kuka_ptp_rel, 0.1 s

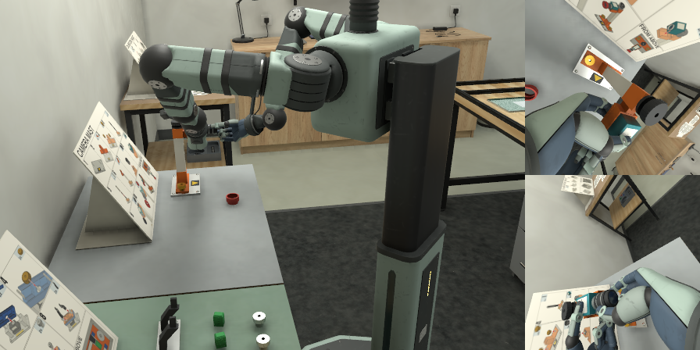R joints 103 2 39 111 23 71 112, 533 20 183, 71 70 5, 54 -50 -68, 12, tips 13 22 104, 13 57 105, 5 36 59, -9 34 53. L joints 103 36 41 106 -4 14 98, 567 58 181, 64 -76 1, -3 -2 100, 33, tips 12 -14 104, 20 -59 105, 4 -60 105, -8 -37 47. Torso joints 822. Base. Camera -513 1085 710, 57 -71 -42, -79 -62 -3

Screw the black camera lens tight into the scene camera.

R: PTP_REL {A1 2.96, A2 1.20, A3 -3.95, A4 0.89, A5 -11.46, A6 -7.73, A7 1.21}
R: GRIP(0.0)
R: SET_ring({ring_x 0.0, ring_y 0.0, ring_z -1.1})
L: PTP_REL {A1 0.02, A2 -0.05, A3 0.03, A4 -0.02, A5 0.05, A6 0.00, A7 0.06}
L: GRIP(18.0)
